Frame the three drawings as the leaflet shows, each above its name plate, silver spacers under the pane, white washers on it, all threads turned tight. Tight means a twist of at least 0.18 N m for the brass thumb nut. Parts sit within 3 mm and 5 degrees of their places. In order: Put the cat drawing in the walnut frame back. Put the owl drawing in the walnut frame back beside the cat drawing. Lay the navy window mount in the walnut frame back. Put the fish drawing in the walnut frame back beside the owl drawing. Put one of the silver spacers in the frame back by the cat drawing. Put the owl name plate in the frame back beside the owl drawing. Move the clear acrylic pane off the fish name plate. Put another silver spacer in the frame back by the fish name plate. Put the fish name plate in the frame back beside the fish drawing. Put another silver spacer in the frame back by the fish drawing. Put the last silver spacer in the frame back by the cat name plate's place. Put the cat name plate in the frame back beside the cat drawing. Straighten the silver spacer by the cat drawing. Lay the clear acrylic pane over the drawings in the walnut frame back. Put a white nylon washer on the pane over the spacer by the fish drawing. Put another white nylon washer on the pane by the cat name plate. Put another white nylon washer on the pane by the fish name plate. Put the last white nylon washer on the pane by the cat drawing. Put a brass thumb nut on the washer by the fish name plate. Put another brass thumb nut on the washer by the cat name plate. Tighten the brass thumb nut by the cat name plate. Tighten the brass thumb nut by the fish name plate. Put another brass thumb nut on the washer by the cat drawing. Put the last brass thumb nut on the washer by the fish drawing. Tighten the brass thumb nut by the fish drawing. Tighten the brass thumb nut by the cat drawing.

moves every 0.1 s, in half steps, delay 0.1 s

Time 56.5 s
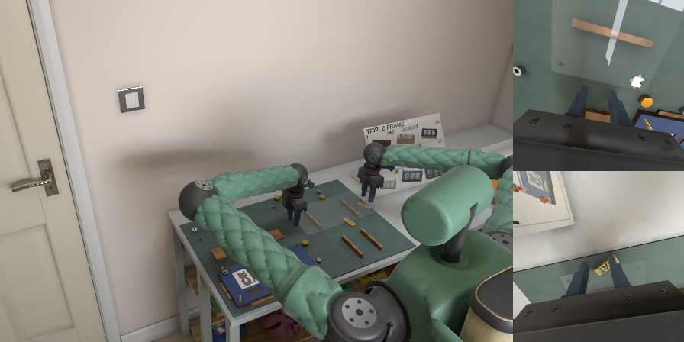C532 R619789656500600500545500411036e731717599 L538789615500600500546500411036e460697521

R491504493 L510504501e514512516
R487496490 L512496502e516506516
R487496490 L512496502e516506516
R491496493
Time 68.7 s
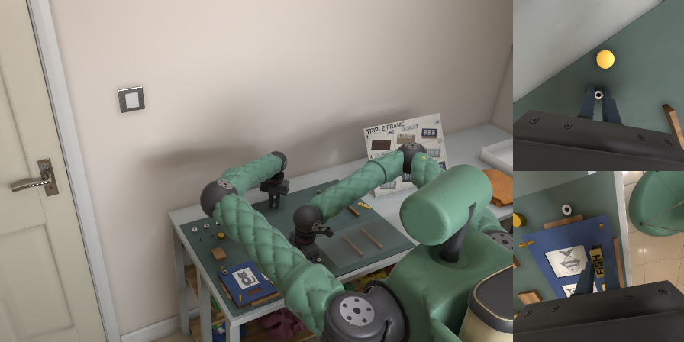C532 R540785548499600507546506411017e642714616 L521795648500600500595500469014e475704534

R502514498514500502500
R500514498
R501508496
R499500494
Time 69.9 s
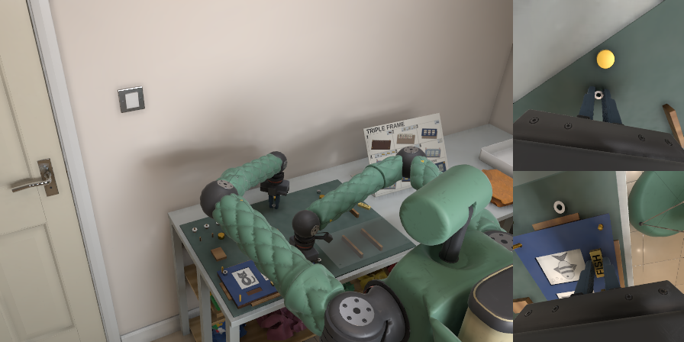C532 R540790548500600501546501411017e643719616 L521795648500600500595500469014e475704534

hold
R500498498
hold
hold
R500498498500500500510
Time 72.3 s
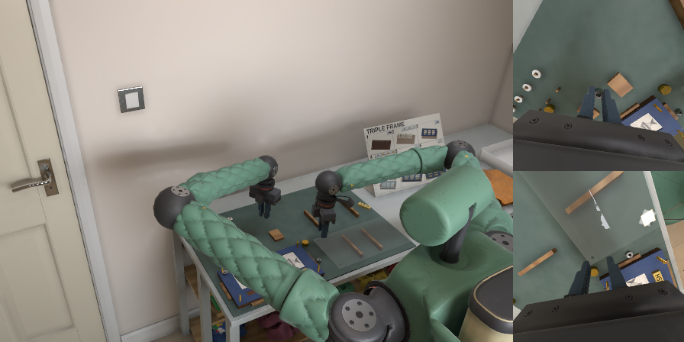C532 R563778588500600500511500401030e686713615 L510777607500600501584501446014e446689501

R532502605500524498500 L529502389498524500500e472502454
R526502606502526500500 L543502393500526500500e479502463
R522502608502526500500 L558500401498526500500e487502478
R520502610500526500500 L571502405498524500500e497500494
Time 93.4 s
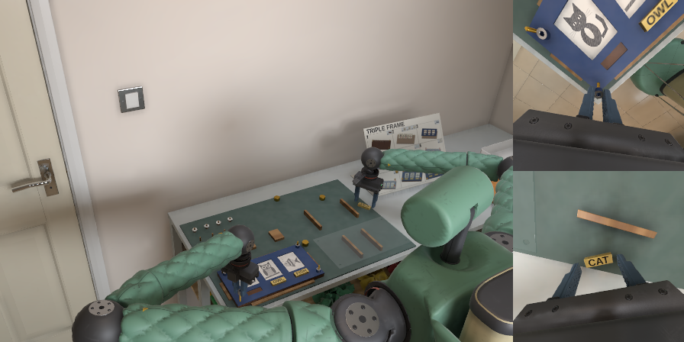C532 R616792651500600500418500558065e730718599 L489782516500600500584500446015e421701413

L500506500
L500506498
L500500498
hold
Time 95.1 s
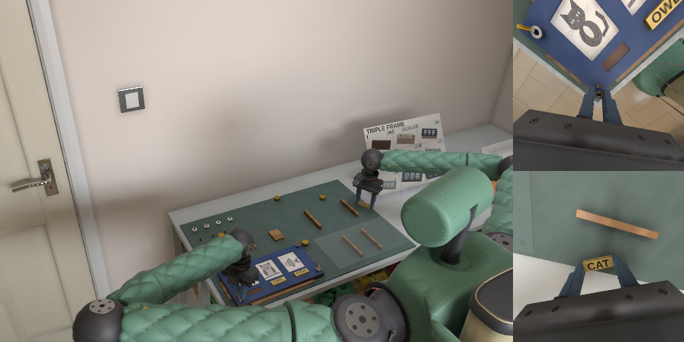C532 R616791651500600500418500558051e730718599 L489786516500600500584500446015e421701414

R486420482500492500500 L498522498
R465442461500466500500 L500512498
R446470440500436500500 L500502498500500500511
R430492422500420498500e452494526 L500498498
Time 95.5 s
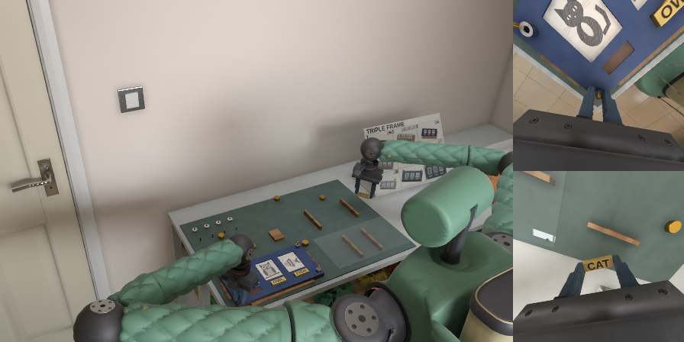C532 R610778645500600500410500543051e729714600 L489790516500600500584500446015e421702415

R426498417500418500500 L500494498
R421500415500418500500 L500472498
R421502413498416500500 L502446502500502500510e503480506
R423502413498418500500 L499432522500506500500e503466523
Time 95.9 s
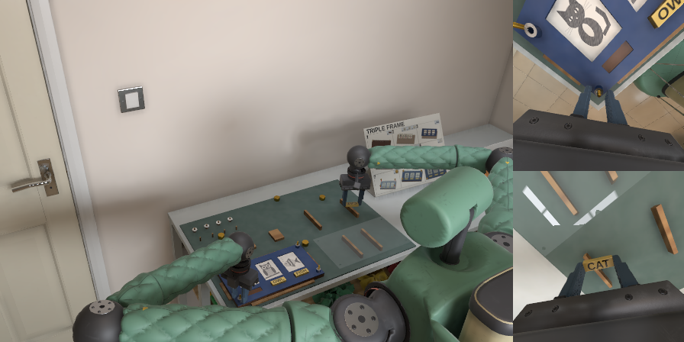C532 R594778628500600501401500485051e720713604 L488787516500600500584500446035e421702414

R423502415500418502500 L493434550500510500500
R422502417500418502500 L487456581500518500500
R423502415500416500500e413504529 L482478603500524500500
R424502417500418500500 L481492610500524500500
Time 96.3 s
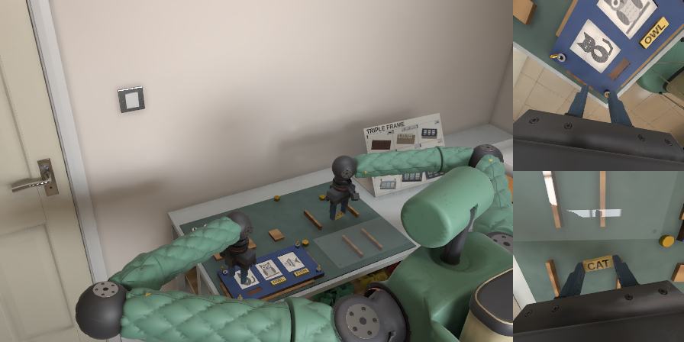C532 R578779611500600500427500432051e706714610 L486776529500600500578500437036e421695421

R423502413500416500500e408500524 L483494615500524502500
R423502411500416502500e402504521 L483494613502526502500e516488609
R423498413500416502500e399504519 L481492612502526500500e520486608
R423496413498416500500e395504516 L481488614502526500500e520488606
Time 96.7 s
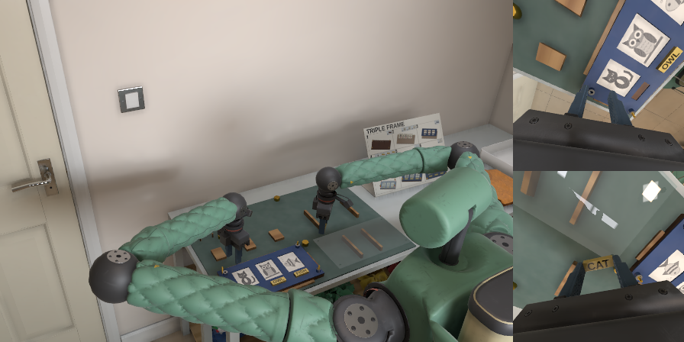C532 R562780593500600500478500402051e688713615 L482776552500600500565500424036e423691442

R425504413498418500500e391510512 L483494611502526500500e521500600
R425504415500418502500e392510508 L484492603502524500500e524502594
R423502413500416502500e389508503 L486492591502520500500e523504584
R423500413500416500500 L489494569502516502500e519506567
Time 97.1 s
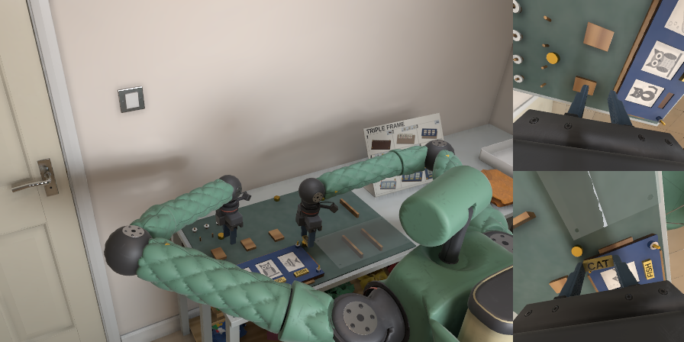C532 R545781576500600500537500407051e666713617 L478774575501600499551499414036e427689460

R425500415500418500500 L494496546502510502500e515508551
R425500415500418502500 L499496522
R423502415500418502500 L501496506502502500500
R425500415500418500500
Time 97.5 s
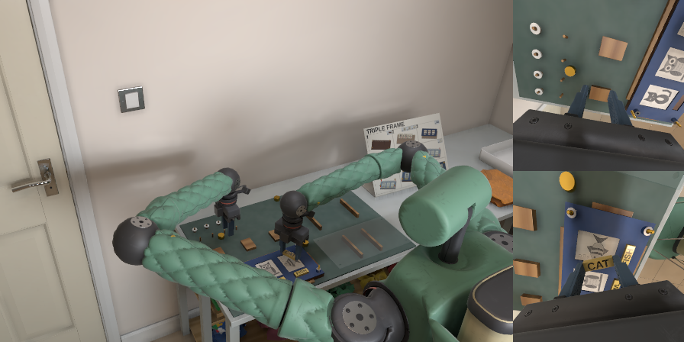C532 R529781558500600500583500445051e643713616 L476774583500600500546500411036e430689469

R425500415500416500500 L502496498500500500500
R424500417500418500500
R426502417498420502500
R434500424498426502500
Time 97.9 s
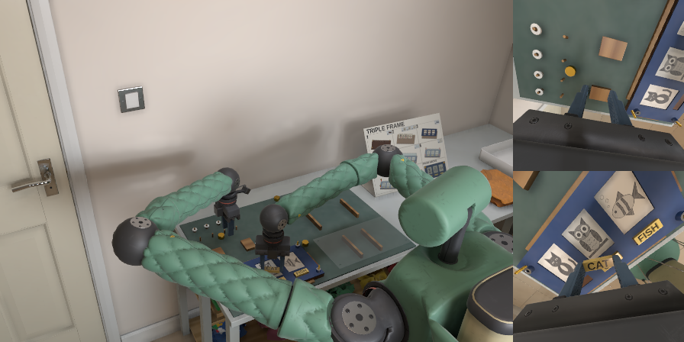C532 R513782541501600500600499501051e619714610 L476774583500600500545500411036e430689469

R444500436500438502500e420506467
R456498450500452502500
R472498468500468500500
R488498484500482500500
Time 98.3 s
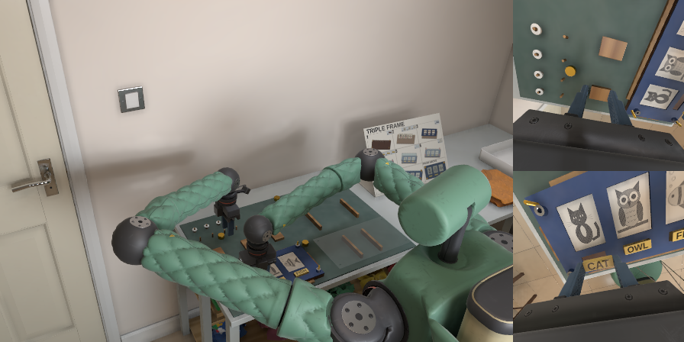C532 R501783528500600500591500541051e603714603 L476774583500600500545500411036e430688470

hold
R502498500
hold
hold
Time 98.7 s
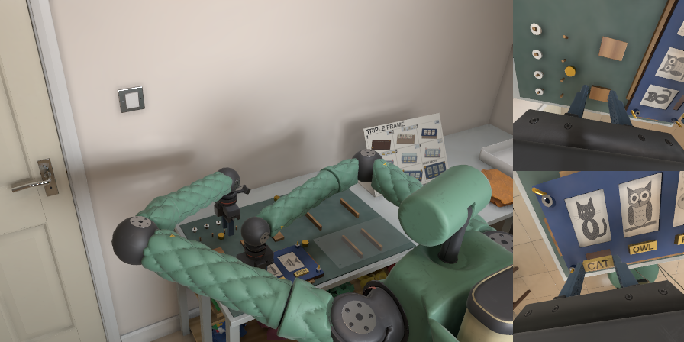C532 R500783527500600500589500546051e600715602 L476774583500600500545500411036e430688470

R502496498
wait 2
R504496501
L504496499
hold
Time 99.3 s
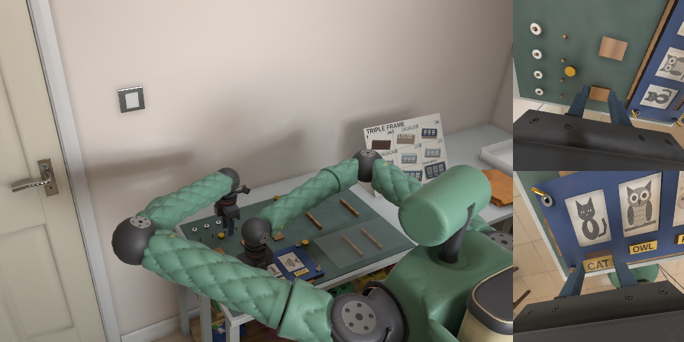C532 R500783527500600500589500546051e600715602 L476774583500600500545500411036e430688469

hold
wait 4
R502508498490500501500 Le503516508
R502520498480500499500
R502526500476500497500
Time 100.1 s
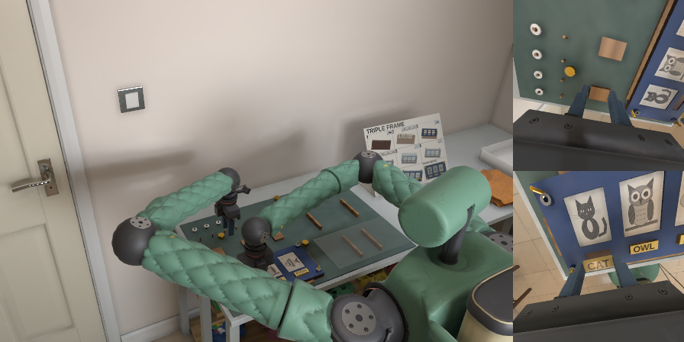C532 R500784527500600496589502546051e601716603 L477774583500600500545500411036e430689469

R500518500480500497500
R501518496488500500500
R502512498
R504504501
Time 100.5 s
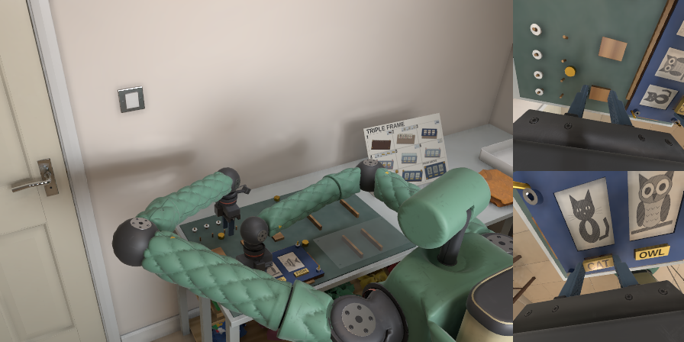C532 R500789527501599484589506545051e605726604 L476774583500600500545500411036e430689469

R503500504
R503500504506500501500
R502500500512500502500
R503500496516500500500
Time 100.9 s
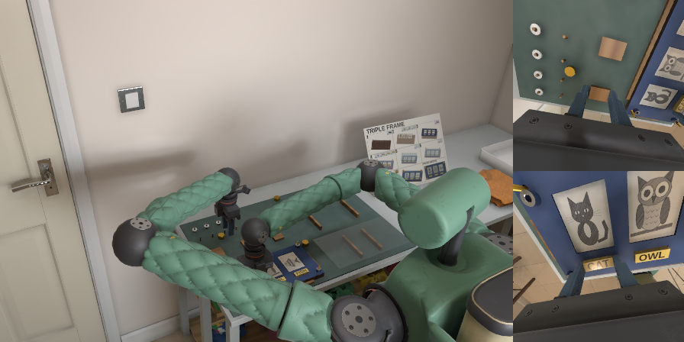C532 R500790528501599486589506545051e605726604 L476774583500600500545500411036e430689469

R502500498518500500500
R502498498516500502500
R502498498514500502500
R502500498
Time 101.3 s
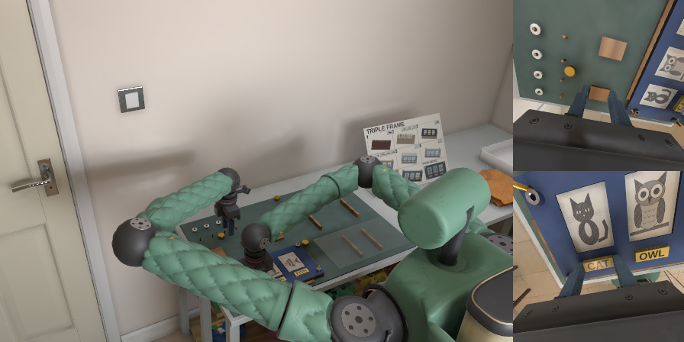C532 R500790528500600497589501546051e602721603 L476774583500600500545500411036e430689469

R500498498
hold
R502498498
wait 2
R502498498500500500510
hold
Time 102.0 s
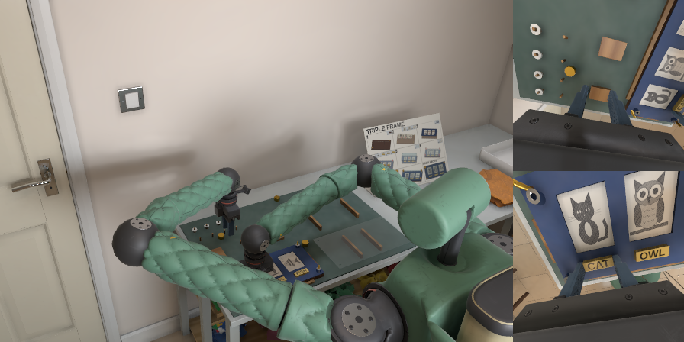C532 R500791527500600500589500546051e600720602 L476774583500600500545500411036e430689469

hold
hold
hold
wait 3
R502482498
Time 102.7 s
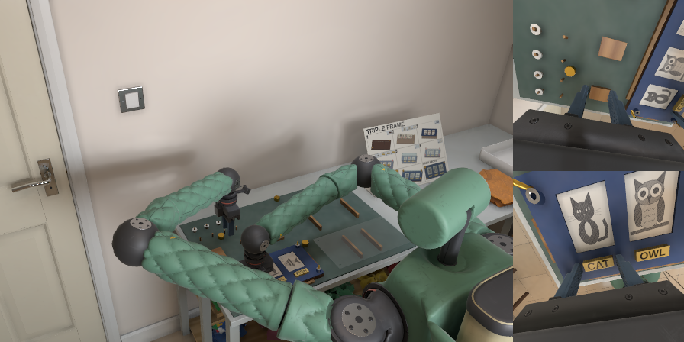C532 R500791527500600500589500546061e600720602 L476774583500600500545500411036e430689469

R502458498
R513438506500504502475
R534432519500510502500
R560446534500518500500
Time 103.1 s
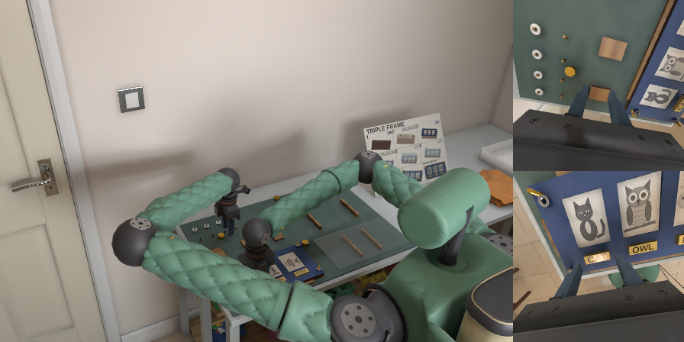C532 R502782528500600500590500544053e601716603 L476774583500600500545500411036e430689469

R584472548500526500500
R599494556500532500500
R603502558500532500500
R603502558500532498500e615504534
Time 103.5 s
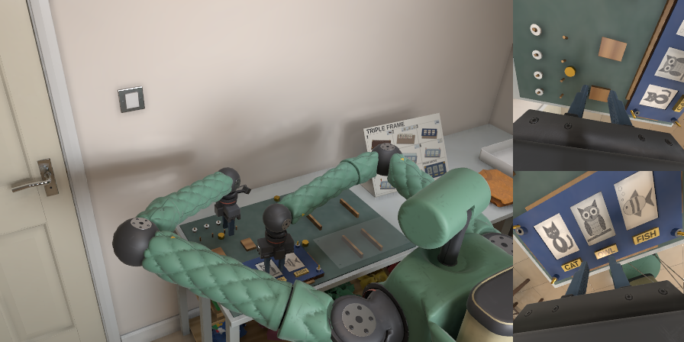C532 R519777538499600500597501526036e618713610 L477774583500600500545500411036e430689469

R601502558500532498500e615500528
R601502558500532498500e618502522 L514498498
R605504559500532500500e627508517 L537502493
R603500560500532500500e628508511 L566502491
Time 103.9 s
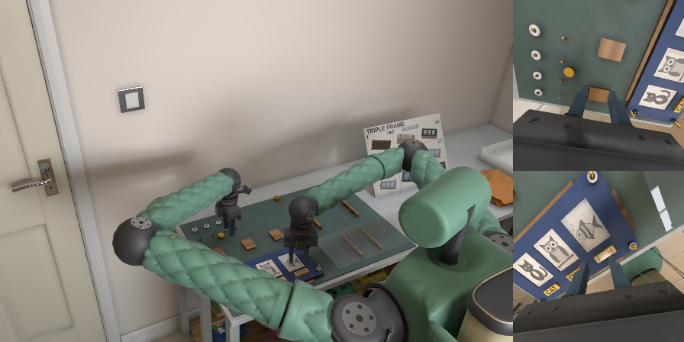C532 R540779550500600500600500503036e643712616 L478774583500600500545500411036e430689469

R601498558500532500500e626504505 L588502488
R603502558500532498500 L603508482
R599502558500530500500 L605506482
R599506558500532500500 L608512480
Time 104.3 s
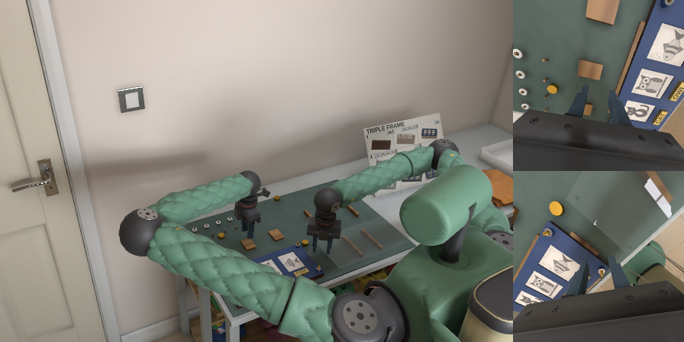C532 R561779563500600500598500480036e670712617 L497776580500600500545500411036e432687475

R599502558500532500500 L605508484
R601500558500532498500e625502470 L607508482e532500561
R601500556500530498500e622500466 L607506482e538496564
R601500558500532500500e621506458 L607506482e540496566
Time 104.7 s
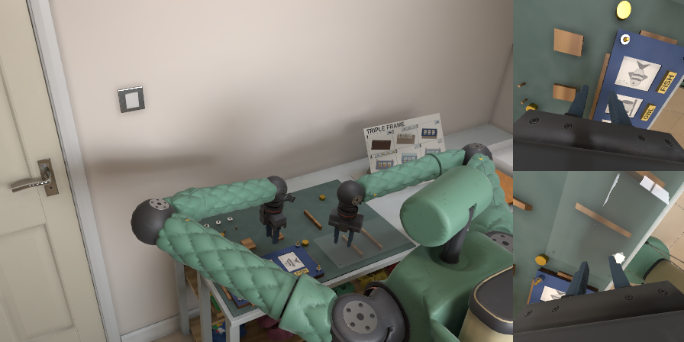C532 R581780575500600500591500459036e698714613 L519778577500600500545500411036e437687485

R599500558500532500500e615510453 L605506482
R601502558500532500500e614510447 L608508480
R599502558500532498500e606506446 L605508482
R597500558500532498500e601506443 L599508483
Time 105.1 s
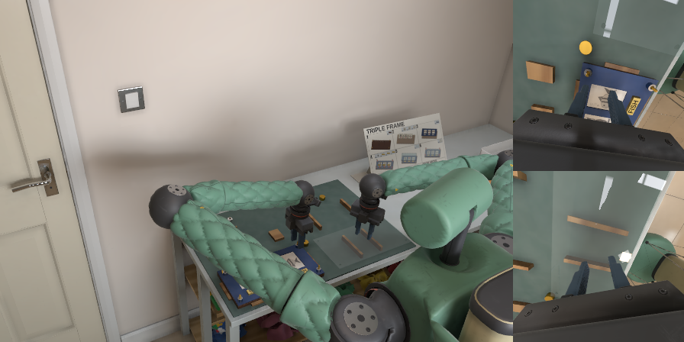C532 R603781588499600500579500439036e725715602 L541780573500600500545500411036e445685498

R597500556502530498500e593506440 L587506483
R597502556502530500500e585510437 L569506485
R599500558500532500500e582508434 L552502489
R593500555500530500500e571506439 L531500492
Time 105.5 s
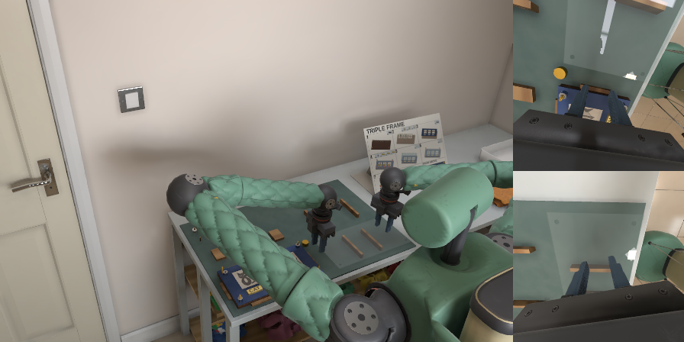C532 R623782600499600500563500423036e746716589 L558782571500600500545500411036e455684510

R584500550500528498500e560506447
R569500540500524498500e542504459
R551498529500516498500
R532498516502510500500
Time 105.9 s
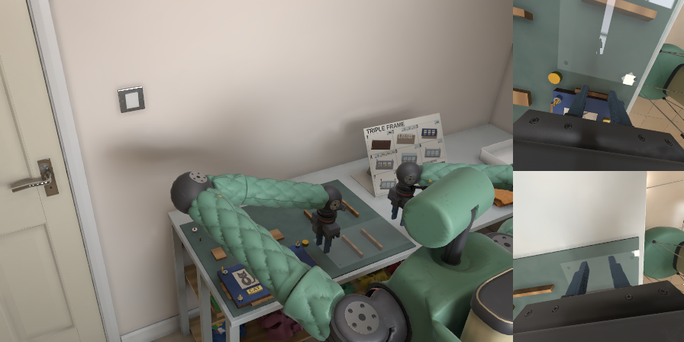C532 R640782610500600499548500412036e760716576 L561782570500600500545500411036e457684513

hold
L500498498
hold
hold
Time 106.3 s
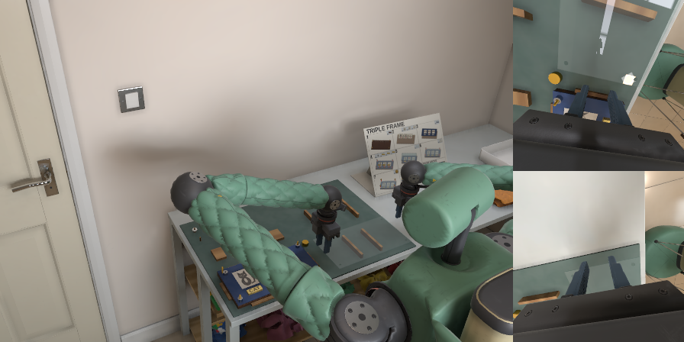C532 R643782612499600500545500411036e763717573 L561782570500600500545500411036e457684513

hold
hold
R496496497 L497498496
R494496497
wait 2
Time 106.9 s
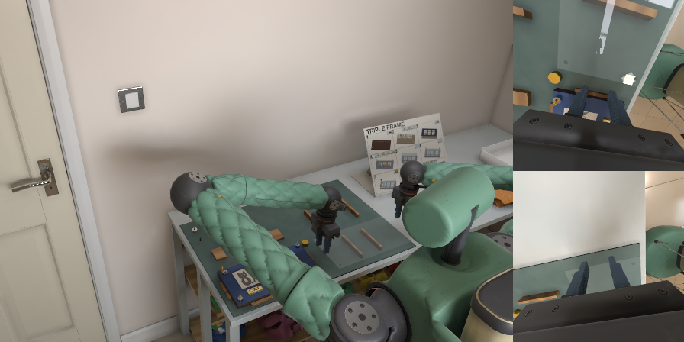C532 R642782612499600500545500411036e762717574 L561782570500600500545500411036e456684513

hold
L491476495500498500493
L475460491500490500500
L442466482500466500500
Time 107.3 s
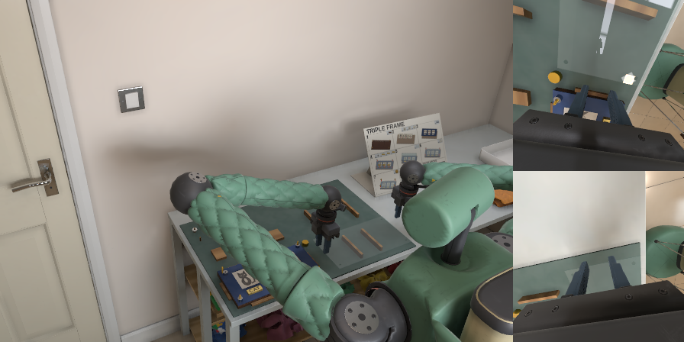C532 R642782612499600500545500411036e762717574 L560781570500600500546500411031e456684512

L411484474500442500500
L391496467500432500500e441500415
L387500467500430500500
L387500467500430500500
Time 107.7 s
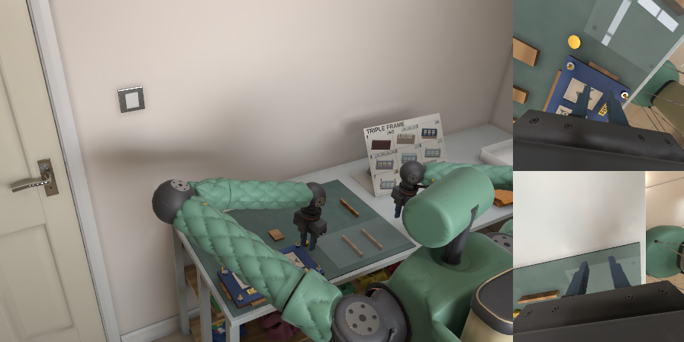C532 R642782611499600500545500411036e762717574 L544777565500600500573500432029e445682497

L387500467500430502500e446512406
R500498498 L386500464500430502500e452510405
L388500465500430500500e460508406
L387500467500430500500e462516406
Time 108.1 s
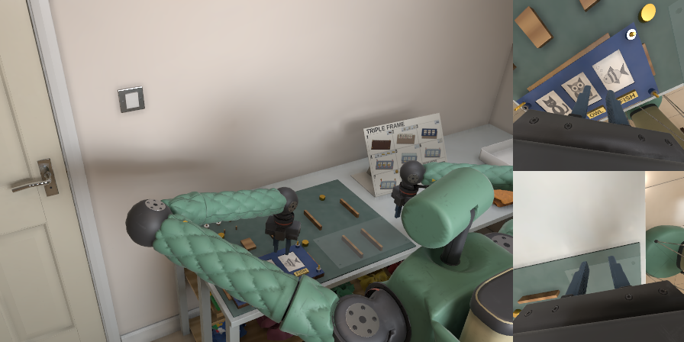C532 R642782611499600500545501411036e762717573 L521778559500600500597500476029e434683476

L385500466500430500500e466516405
L387502467500432500500e472518409
L387502467500432502500e475522414
L399500470500438502500e482520427
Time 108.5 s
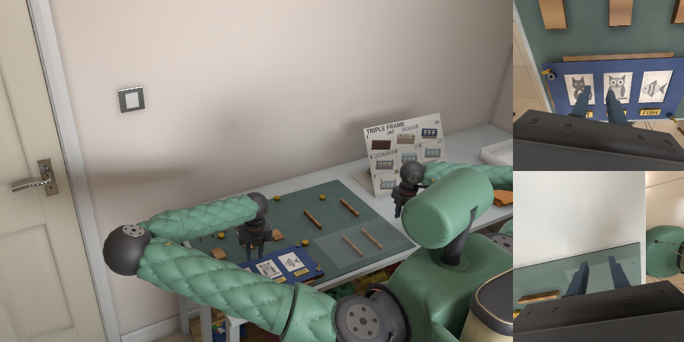C532 R642782611499600500545500411036e762717573 L497778552500600500597500526029e426686454

L407500471500442502500e486516436
L430500478500456500500e492512455
L454498486500472500500
L475498493500486500500
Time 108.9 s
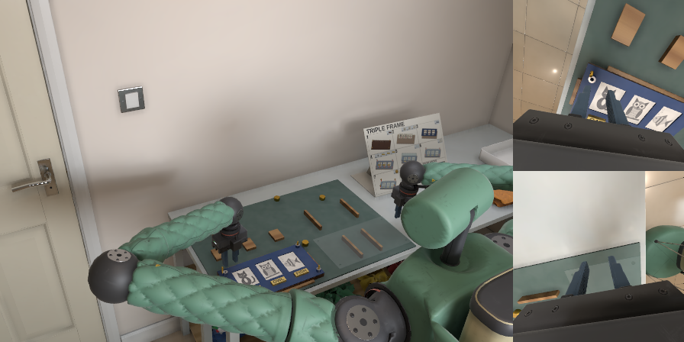C532 R642782611499600500545501411036e762717573 L478779547500600500579500562029e423689438

hold
hold
hold
hold
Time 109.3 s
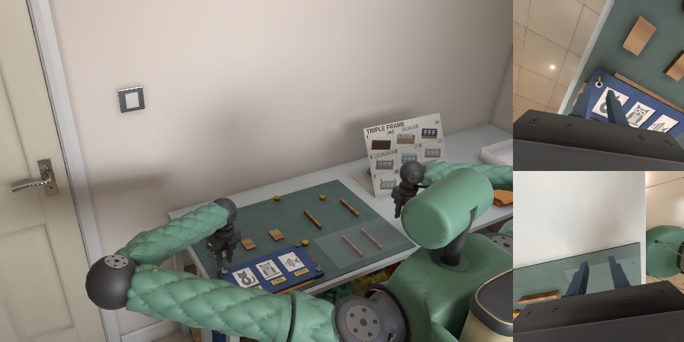C532 R642782612499600500545500411036e762717573 L475779546500600500574500567029e423690436

hold
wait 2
L500514498
L500530498
L500540498
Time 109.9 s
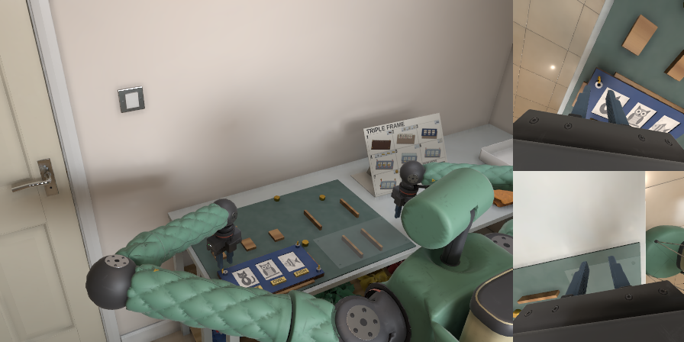C532 R642782611499600500545501411036e762717573 L475781546500600500575500567029e423690436

L500540498
L500534498
L500526498e500506516
L500514498502498500500
